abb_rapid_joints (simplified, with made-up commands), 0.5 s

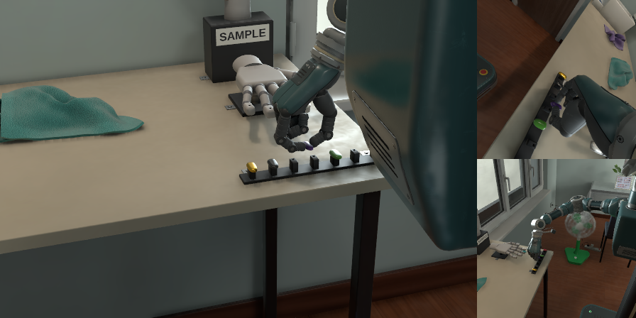R joints 78 26 -97 82 104 -56 -48, 522 32 33, -2 -13 -99, -12 99 -13, 1, tips 18 35 106, 19 56 108, 7 44 67, -10 41 60, -21 40 55. Torso joints 640. Base. Camera -444 300 534, 88 -15 -46, -17 -98 -2
MoveAbsJ [78.4,25.9,-96.8,82.2,104.4,-56.2,-47.7], v10, fine, tool0;
g_MoveTo 0.5;
Set_thumb [17.5,34.5,105.9];
Set_index [18.6,56.3,107.7];
Set_middle [6.7,43.9,67.4];
Set_ring [-9.8,40.9,60.3];
Set_little [-21.4,40.2,54.8];
Set_torso [640.4];
Set_base [0.0,0.0,0.0];

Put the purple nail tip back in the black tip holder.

MoveAbsJ [77.8,26.9,-97.4,82.6,104.6,-57.5,-46.5], v40, fine, tool0;
g_MoveTo 0.0;
Set_thumb [17.8,36.2,105.0];
Set_index [18.7,53.5,106.4];
Set_middle [6.6,43.9,67.3];
Set_ring [-9.9,40.8,60.4];
Set_little [-21.2,40.0,55.2];
Set_base [0.0,0.1,0.0];
